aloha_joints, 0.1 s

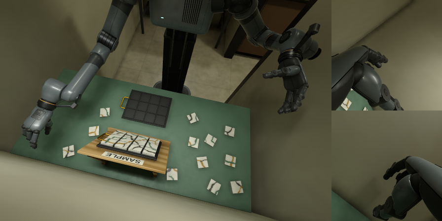R joints 22 26 1 71 6 -25 4, 742 -455 155, 52 -26 -81, 85 5 53, 42, tips 17 6 124, 27 86 125, 6 44 75, -13 40 67. L joints -23 39 43 129 -105 45 -94, 478 361 448, 73 -68 -2, -66 -71 24, 96, tips 17 13 122, 29 -106 123, 6 -107 125, -18 -107 121. Torso joints 773. Base. Camera 797 70 825, -42 -5 -91, -23 97 5
[-0.395, 0.686, 0.755, 2.258, -1.835, 0.790, -1.646, 1.00, 0.017, 0.013, 0.122, 0.029, -0.106, 0.123, 0.006, -0.107, 0.125, -0.018, -0.107, 0.121, 0.392, 0.448, 0.025, 1.240, 0.105, -0.442, 0.078, 0.44, 0.017, 0.006, 0.124, 0.027, 0.086, 0.125, 0.006, 0.044, 0.075, -0.013, 0.040, 0.067, 0.773, 0.000, 0.000, 0.000]

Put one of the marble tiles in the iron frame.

[-0.395, 0.686, 0.755, 2.258, -1.835, 0.790, -1.647, 1.00, 0.017, 0.013, 0.122, 0.029, -0.106, 0.124, 0.006, -0.107, 0.125, -0.018, -0.107, 0.121, 0.429, 0.356, 0.128, 1.181, 0.144, -0.553, 0.221, 0.44, 0.017, 0.006, 0.124, 0.027, 0.086, 0.125, 0.006, 0.044, 0.076, -0.013, 0.040, 0.067, 0.773, 0.000, 0.000, 0.000]
